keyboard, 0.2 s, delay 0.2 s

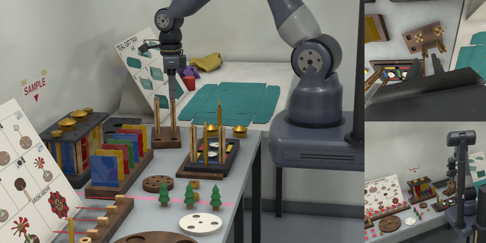R -44 468 1786, 1 100 0, -3 0 100, 33. Base. Camera 620, -1 30 95, 100 3 0

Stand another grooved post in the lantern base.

> f17
